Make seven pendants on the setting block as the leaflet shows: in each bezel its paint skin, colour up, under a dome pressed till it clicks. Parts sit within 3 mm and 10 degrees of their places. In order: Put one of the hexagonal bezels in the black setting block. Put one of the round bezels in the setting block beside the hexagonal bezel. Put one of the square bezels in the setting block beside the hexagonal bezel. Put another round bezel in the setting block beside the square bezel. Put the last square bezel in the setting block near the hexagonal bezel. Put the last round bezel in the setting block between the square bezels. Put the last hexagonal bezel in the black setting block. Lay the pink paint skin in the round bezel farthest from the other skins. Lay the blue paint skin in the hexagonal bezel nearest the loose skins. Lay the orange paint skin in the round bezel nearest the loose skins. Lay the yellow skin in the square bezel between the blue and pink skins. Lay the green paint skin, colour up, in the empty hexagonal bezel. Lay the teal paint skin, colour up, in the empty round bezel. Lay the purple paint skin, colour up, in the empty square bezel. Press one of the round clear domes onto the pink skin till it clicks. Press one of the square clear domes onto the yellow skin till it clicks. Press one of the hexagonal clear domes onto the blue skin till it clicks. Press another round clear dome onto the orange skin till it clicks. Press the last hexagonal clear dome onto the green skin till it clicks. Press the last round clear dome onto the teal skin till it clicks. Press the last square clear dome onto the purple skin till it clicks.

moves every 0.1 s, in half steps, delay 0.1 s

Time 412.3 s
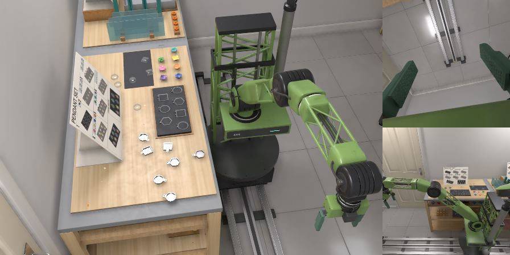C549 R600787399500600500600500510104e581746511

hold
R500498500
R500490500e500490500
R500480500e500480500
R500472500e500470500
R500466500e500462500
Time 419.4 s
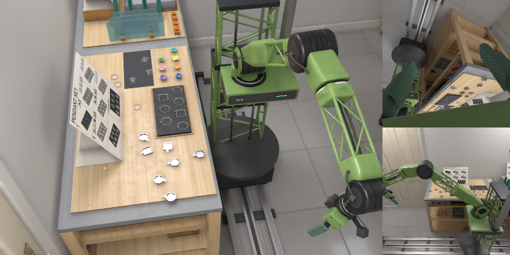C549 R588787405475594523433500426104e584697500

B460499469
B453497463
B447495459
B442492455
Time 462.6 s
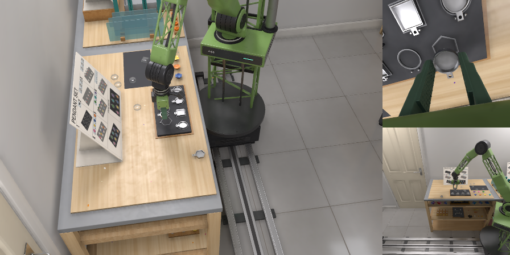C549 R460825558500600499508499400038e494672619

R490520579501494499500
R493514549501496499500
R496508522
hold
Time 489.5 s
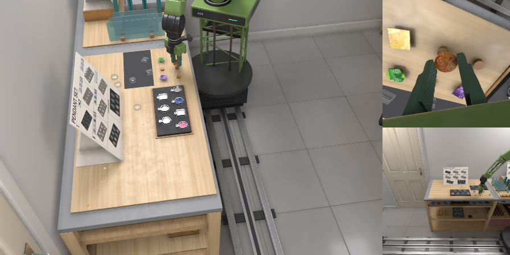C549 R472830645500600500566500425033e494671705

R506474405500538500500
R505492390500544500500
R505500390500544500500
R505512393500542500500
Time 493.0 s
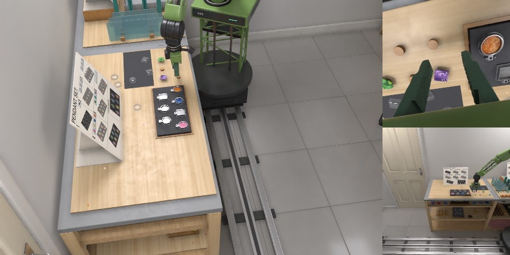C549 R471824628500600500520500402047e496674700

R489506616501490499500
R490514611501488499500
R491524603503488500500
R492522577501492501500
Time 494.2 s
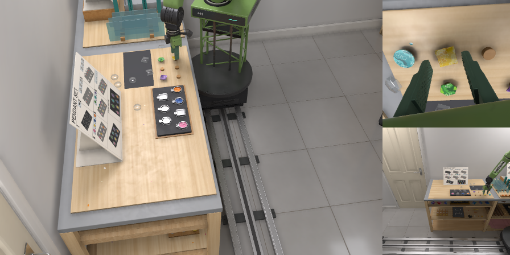C549 R469834665500600500533500405047e491667712

R500514500
hold
hold
R501500501500500500482
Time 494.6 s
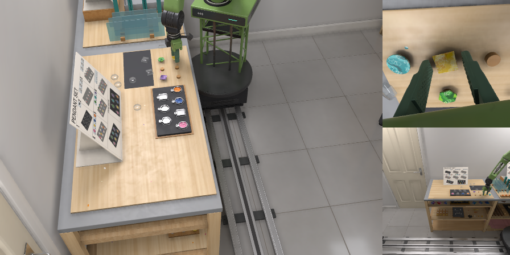C549 R470837665500600500533500406047e490669710

hold
R500500500
hold
hold
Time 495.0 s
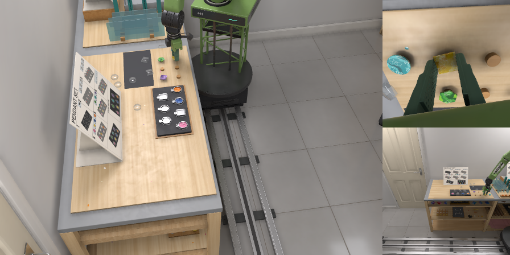C549 R470837665500600500533500406030e490669710

hold
R500486500
R500470497
R502452485
R503446462500502500500
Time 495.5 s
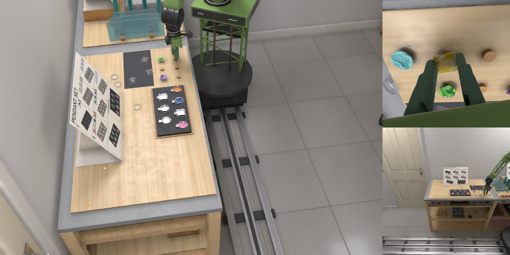C549 R470833665500600500533500406030e491667712

R506456427500506500500
R511474399500506500500
R514490385500506500500
R514496382499508499500
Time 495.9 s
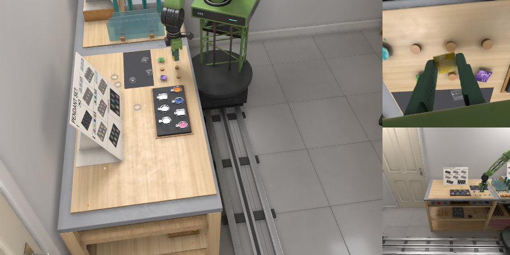C549 R471824647500600501529501404030e495667711

R514502382499508499500
R513504383500506500500
R513500383499506501500
R513500383497508500500
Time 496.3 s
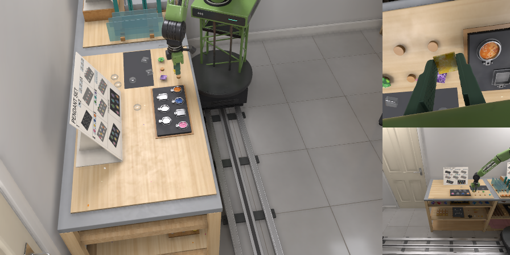C549 R473824621500600501524501403030e497676698

R513502383499508499500
R514502382500506500500
R513504383499506501500
R513506383497506500500
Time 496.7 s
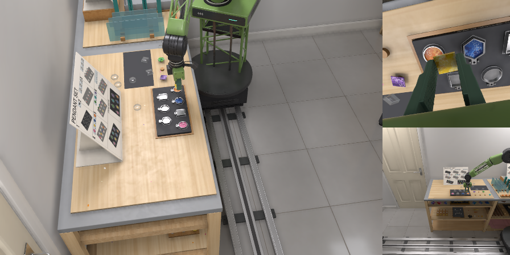C549 R475824594500600501519501402030e498688683

R513514386497508500500
R511520396499508501500
R508518423
R507514451499502499500
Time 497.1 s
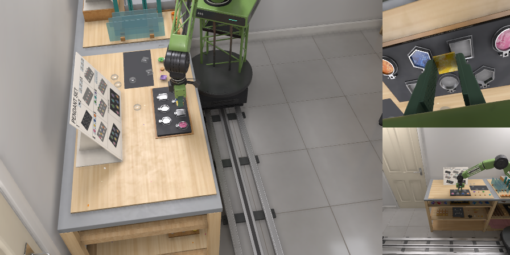C549 R477827570500600501514501401030e500705669

R501506477
hold
R500500500499500501500
hold
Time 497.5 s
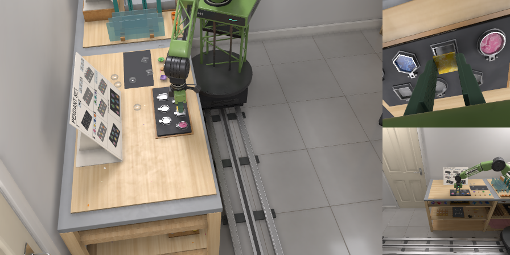C549 R477829566500600500513500401030e500710665

hold
R499516501
R499530501500502500500
R500530500
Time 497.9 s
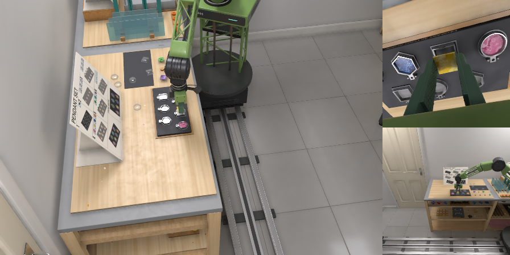C549 R477831566500600500513500401030e500711664

R500516500500500500509
R500506500
R500504500
hold
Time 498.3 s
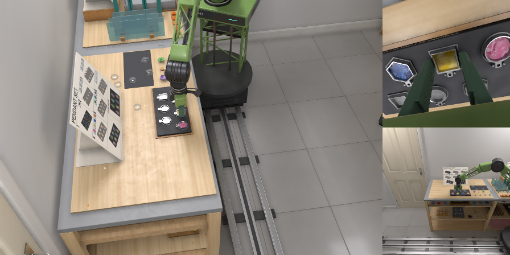C549 R477834566500600500512500401039e500713663

hold
hold
R500486500
R500472503500500500509
R493458522
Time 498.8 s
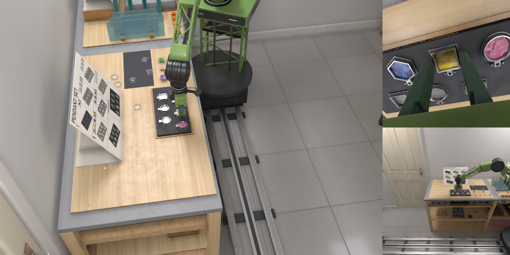C549 R477832566500600500512500401039e500712663

R484456547500502500500
R475466579500504500500
R470484600500506500500
R465494610500508500500
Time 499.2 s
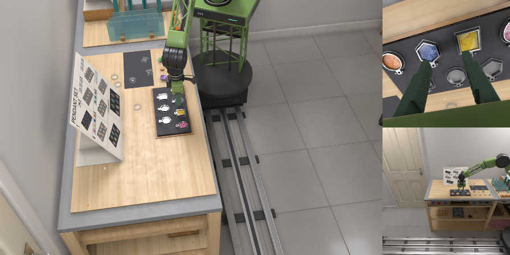C549 R474825579500600500510500401048e498701672

R463498611500508500500
R466500612501506499500
R466500612501506499500
R466500612503508500500
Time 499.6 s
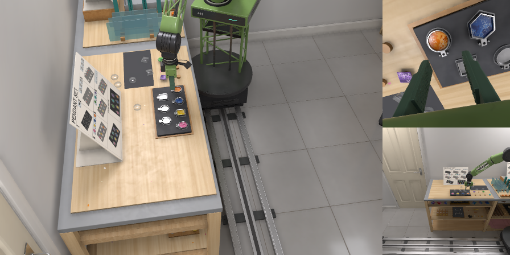C549 R467824605500600499505499400048e494687686

R465498613501508501500
R463498611500506500500
R463500611501506499500
R465504610503508500500
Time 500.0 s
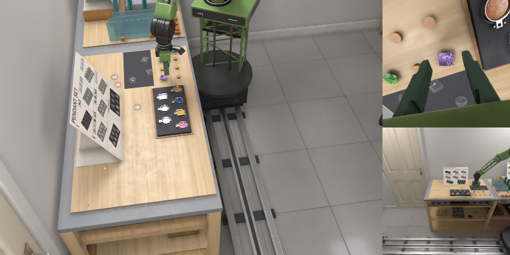C549 R460824630500600499499499400048e490676700

R466506609501508501500
R468514607500506500500
R468522599501506499500
R477522572
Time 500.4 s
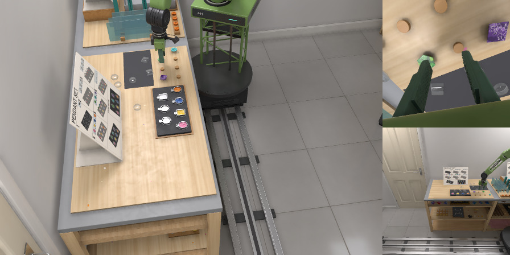C549 R453827654500600499494499400048e485669712

R486516545503502500500
R495508521501502501500
hold
hold
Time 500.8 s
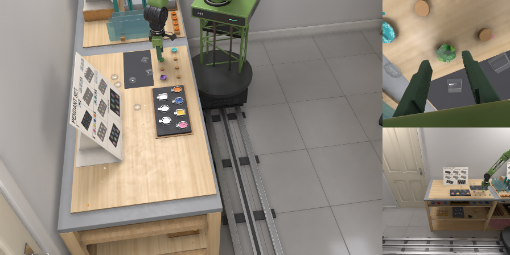C549 R451830663500600500492500400048e481668716

hold
R500520500
R500536500
R499536499
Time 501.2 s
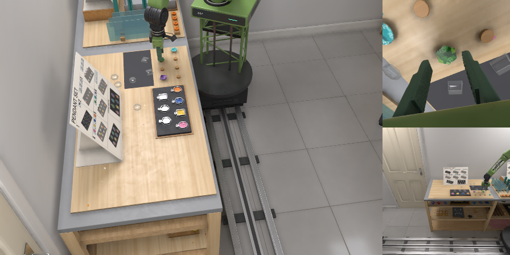C549 R451833663500600500492500400048e480669715

R500524500
R500514500
hold
hold
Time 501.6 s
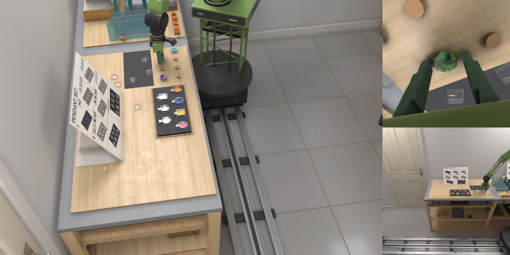C549 R451837663500600500492500400048e478672711

R500500500500500500481
hold
hold
hold
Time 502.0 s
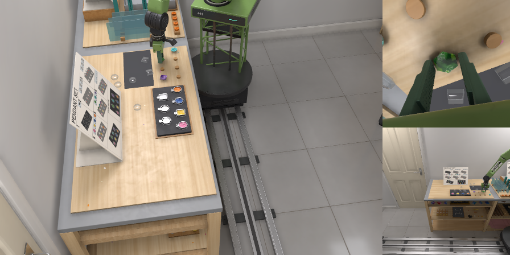C549 R451837663500600500492500400032e478672711

hold
hold
R500486500
R501470499
R502452485500504500500
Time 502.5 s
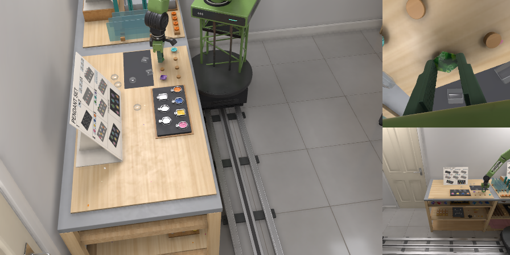C549 R451836663500600500492500400031e479672711

R505446463500508500500
R509456430500516500500
R513474402500522500500
R514492387500524500500
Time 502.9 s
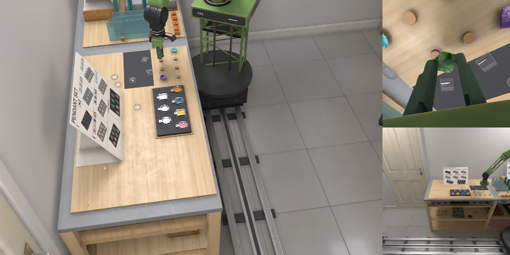C549 R452825654500600500485500401031e483669714

R515498389500526500500
R514500387500526500500
R514502387500524500500
R516502386497524500500
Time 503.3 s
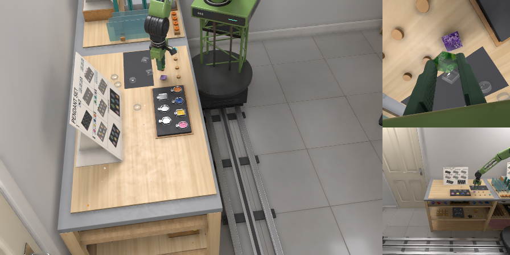C549 R454824629500600501466501406031e486677701

R514502387497524500500
R515500389500524500500
R514502387500524500500
R516502386499524501500
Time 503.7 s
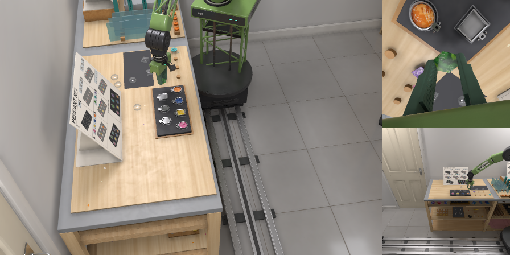C549 R456824604500600501449501414031e488688687

R514502387499526501500
R514502387497526500500
R514506387497524500500
R515514392499524501500
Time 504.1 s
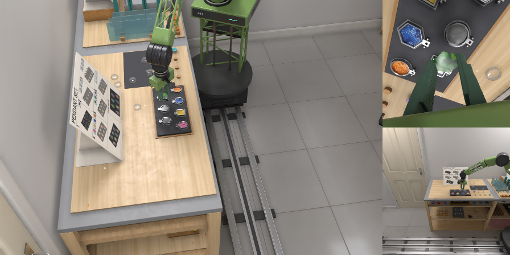C549 R459824579500600501433501426031e489703673

R513520399499524501500
R509520424499518499500
R504514453499510499500
R502506479
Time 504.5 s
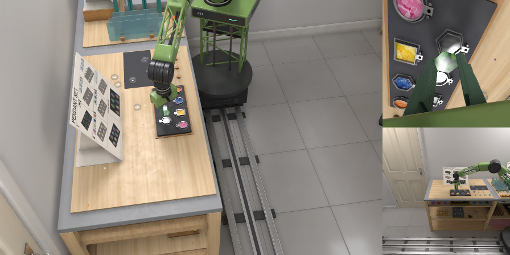C549 R461828557500600501422501438031e490721660

R502502493499502501500
hold
hold
R499516501
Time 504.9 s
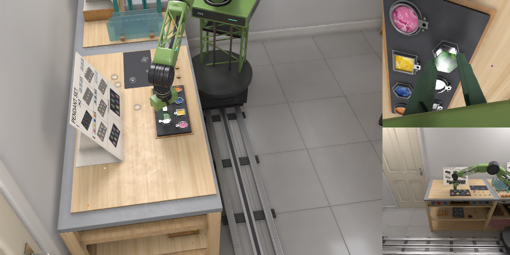C549 R461829554500600500420500440031e491724658

R499530501
R499530501
R500516500500498500509
R500506500
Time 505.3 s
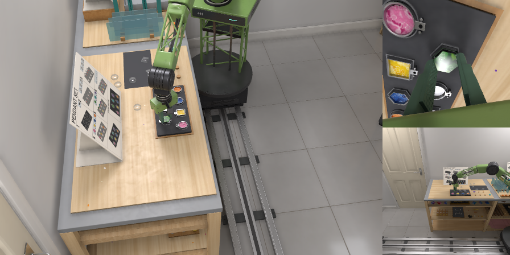C549 R461834555500600500420500440031e490726657

hold
hold
hold
hold
